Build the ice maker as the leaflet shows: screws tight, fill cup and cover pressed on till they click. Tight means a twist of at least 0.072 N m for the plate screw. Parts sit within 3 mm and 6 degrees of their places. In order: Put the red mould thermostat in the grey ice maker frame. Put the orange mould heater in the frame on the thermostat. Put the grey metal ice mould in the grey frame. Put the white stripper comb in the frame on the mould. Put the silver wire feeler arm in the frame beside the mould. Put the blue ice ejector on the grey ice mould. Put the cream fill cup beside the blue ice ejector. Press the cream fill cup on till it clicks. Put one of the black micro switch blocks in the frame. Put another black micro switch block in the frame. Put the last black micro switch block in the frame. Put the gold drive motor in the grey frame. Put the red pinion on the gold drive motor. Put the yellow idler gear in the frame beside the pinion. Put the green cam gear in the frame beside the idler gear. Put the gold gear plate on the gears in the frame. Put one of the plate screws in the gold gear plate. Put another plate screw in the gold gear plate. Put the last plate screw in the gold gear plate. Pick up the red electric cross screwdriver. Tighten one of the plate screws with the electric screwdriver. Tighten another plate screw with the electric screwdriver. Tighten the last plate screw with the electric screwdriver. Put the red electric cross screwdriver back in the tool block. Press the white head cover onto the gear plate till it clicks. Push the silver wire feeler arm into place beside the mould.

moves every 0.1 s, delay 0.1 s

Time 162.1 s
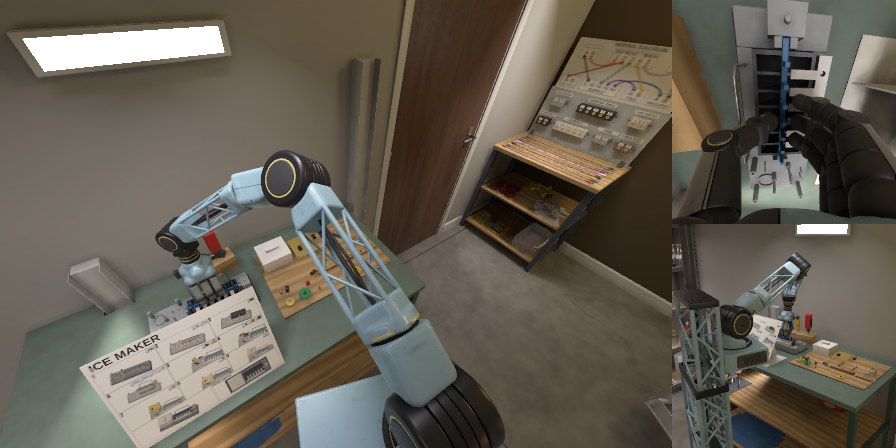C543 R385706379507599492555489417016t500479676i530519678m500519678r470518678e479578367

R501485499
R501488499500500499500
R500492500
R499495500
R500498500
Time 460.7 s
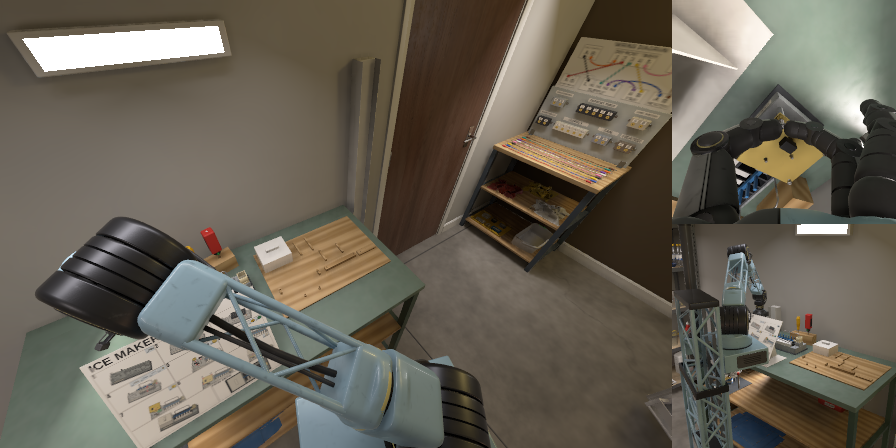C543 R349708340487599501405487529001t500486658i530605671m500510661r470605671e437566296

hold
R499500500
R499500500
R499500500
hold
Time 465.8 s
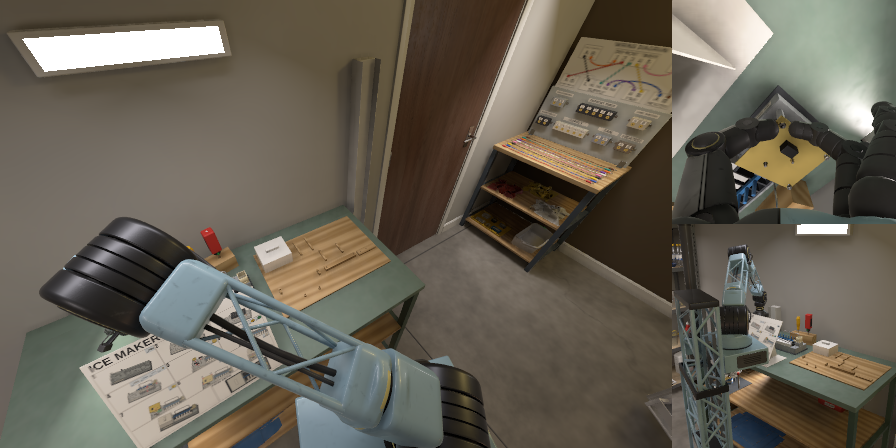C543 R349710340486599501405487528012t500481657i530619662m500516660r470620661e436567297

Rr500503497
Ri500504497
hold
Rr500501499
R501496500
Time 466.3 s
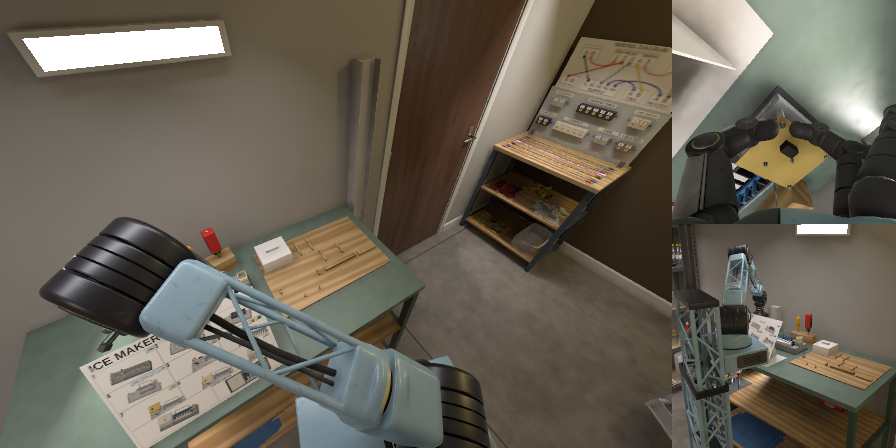C543 R349710340486599501405487528012t500481657i530625656m500517660r470624657e436567297

R501493500
R500491500
R500494500
R500496500
hold
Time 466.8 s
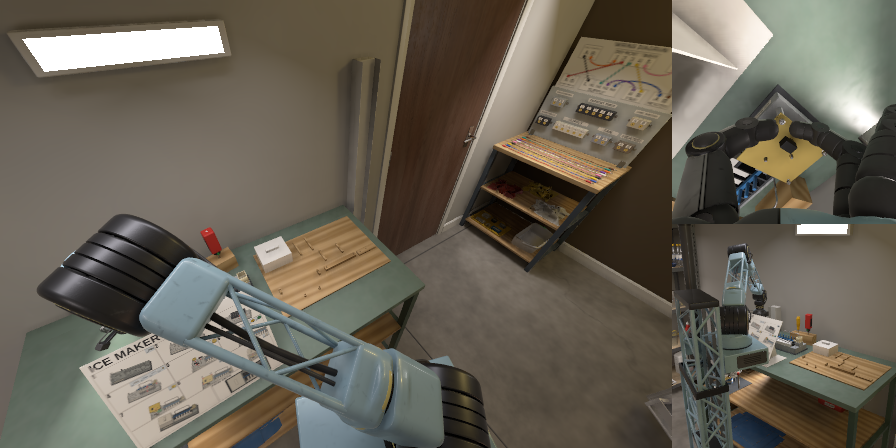C543 R349707340486599501405487528012t500481657i530625657m500517660r470624657e437565297

hold
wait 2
Rt500494506i500497503m500506505r500497503
Rt500476518i500487510m500526517r500487510
Rt500451522i500476517m500553521r500475517
Rt500436513i500471517m500562512r500471517
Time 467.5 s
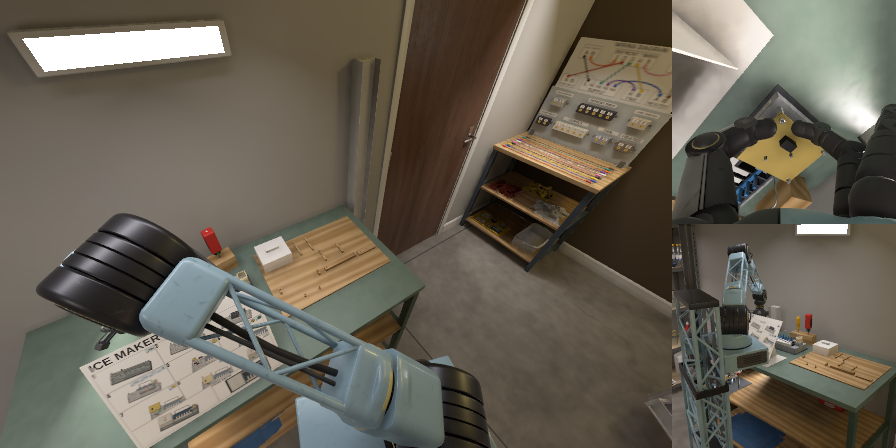C543 R349707340486599501405487528025t500475664i530621660m500524667r470621660e437565297

Ri500477512m500544502r500477512
Rt500469497
Rt500484496m500512497
hold
Rt500497499i500498501m500501499r500498501
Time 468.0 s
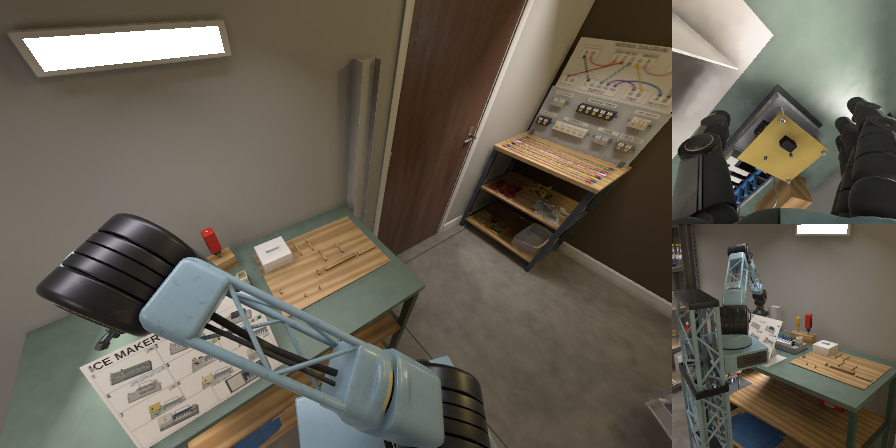C543 R349707340487599501405487528151t500411677i530591678m500585679r470591677e437565297

R500494501t500503500i500495501m500494500r500494501
R501486501t500507500i500491500m500490500r500491500
R501473501t500510500i500489500m500490500r500489500
R502462502t500510499i500490499m500490499r500490499
R502450507500499500500t500509500i500490500m500489500r500490500
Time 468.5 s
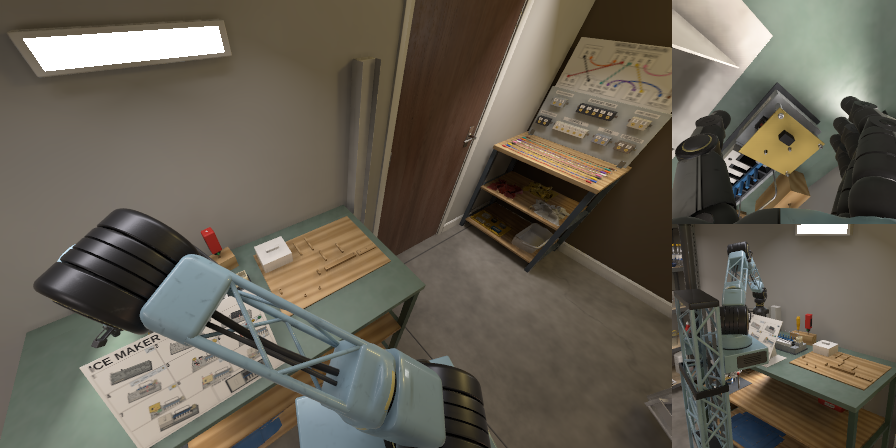C543 R349700340486599501405487528138t500416677i530580679m500578678r470580678e441559296

R504441513499497499500t500507500i500490500m500489500r500490500
R507438523499495499500t500507500i500489500m500489500r500489500e521475507
R511441531500492499500t500507499i500489500m500489500r500489500e521479511
R513450541500489499500t500508499i500489500m500489500r500489500
R516459549500485499500t500508499i500489500m500488500r500489500
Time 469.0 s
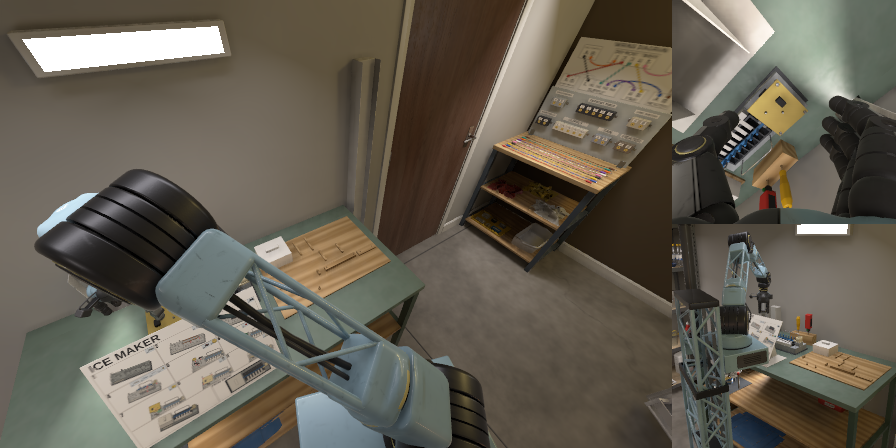C543 R351674349487599500403487522113t500426677i530566678m500563678r470565678e449549298

R518470558500481498500t500509500i500489500m500488500r500488500
R520480562500478498500t500509500i500488500m500488500r500488500
R521491564501476498500t500510500i500488500m500490500r500488500
R521497565501475498500t500511500i500489500m500495500r500495500
R521499565501475498500t500511500i500495500m500496500r500495500e504522541
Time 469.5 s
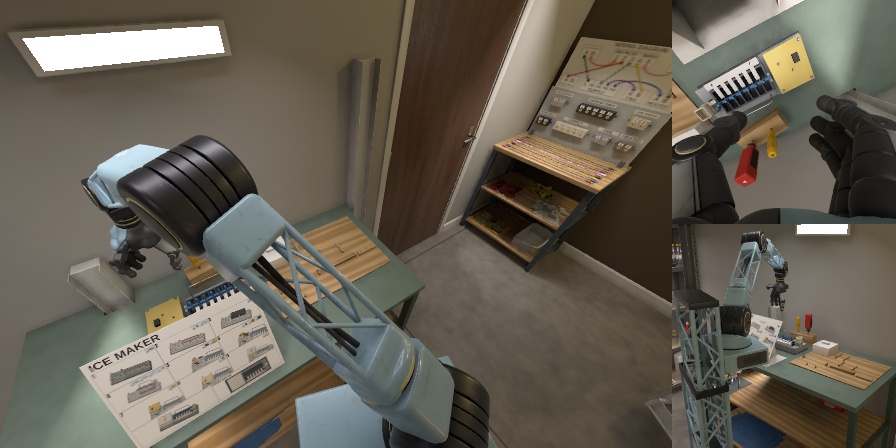C543 R361659377490599497401490488084t500438676i530549678m500546678r470548678e456549317

R520500565501475499500t500510500i500496500r500496500e504525541
R520502563501477499500t500510500e505527540
R520503561501479499500t500501500r500499500e505530539
R518505555501482499500t500503500i500497500m500497500r500497500
R515507547501486500500i500499500m500499500r500499500
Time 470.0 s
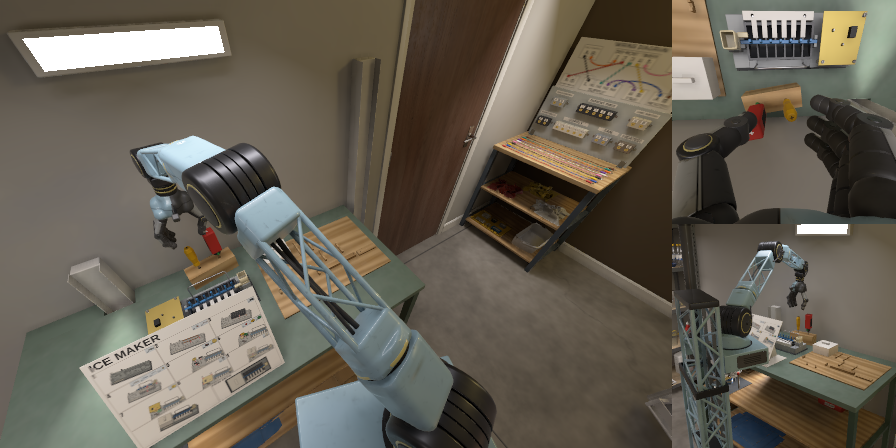C543 R372660412494600494417492445068t500451676i530542678m500542678r470543678e459566341

R512511536501491500500t500505500
R509514526501494500500t500502500
R505516514501496500500t500504500i500499500m500499500r500498500
R502515506t500502500i500501500m500501500r500501500
R501510502
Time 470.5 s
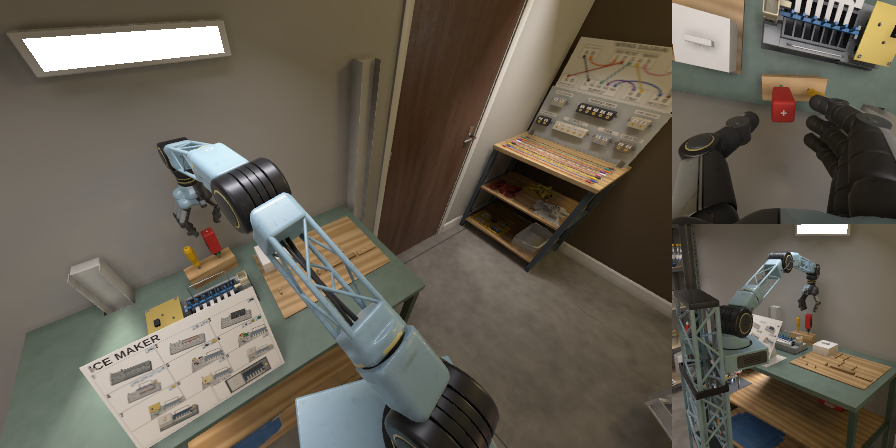C543 R377666426496600494425493435064t500453676i530541678m500541678r470542678e460575349

R500506501r500501500
R500503500
hold
hold
hold
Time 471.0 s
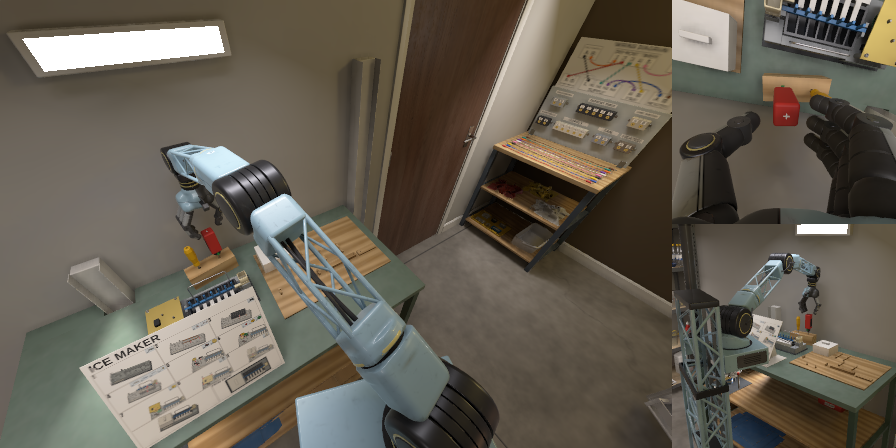C543 R377669427495600495425493434063t500455676i530542678m500542678r470542678e460576350

hold
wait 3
R500508500t500504500i500497500m500497500r500496500
R500517501501501500500i500498500m500498500r500498500
R500529501t500514498i500493499m500493499r500493499
R500535500t500502500i500498500m500498500r500498500
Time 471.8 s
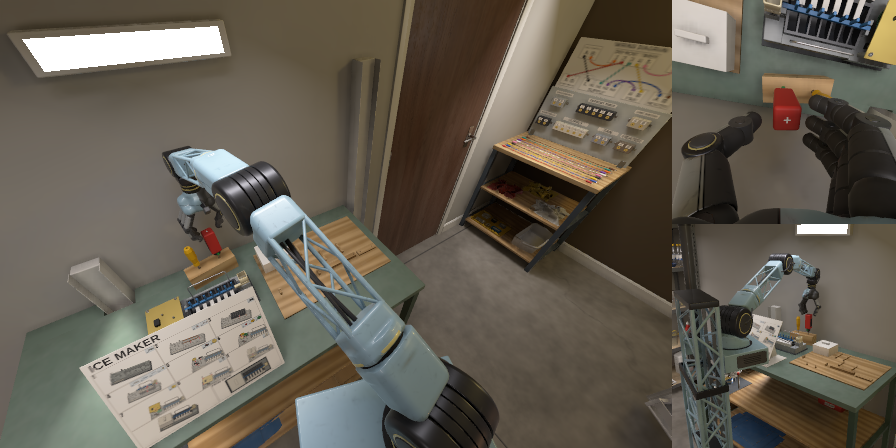C543 R376674427495600496424494435059t500458676i530540678m500540678r470540678e459577350

R500536500i500499500r500499500
R500531500
R501524500
R501517500t500499500
R500511500
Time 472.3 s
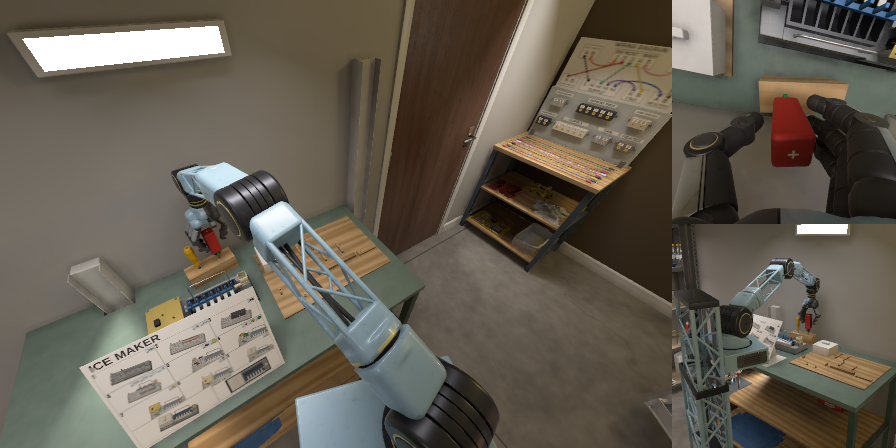C543 R377689427496600496424494435055t500460676i530538678m500538678r470538678e457583352

R500507500
hold
hold
hold
Rt500504500i500496500m500496500r500497500
Rt500507500i500493500m500493500r500493500
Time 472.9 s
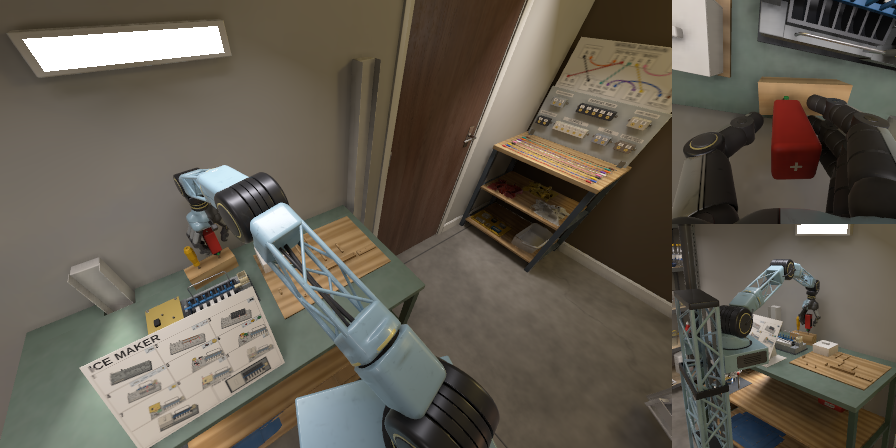C543 R377692427495600496424494435055t500459676i530538678m500538678r470538678e457584352

Rt500511500i500490500m500490500r500490500
Rt500512500i500489500m500498500r500488500
Rt500502499i500500499m500499500r500501500
Rt500508496i500498498m500495498r500499498
Rt500517492i500494497m500488496r500495497
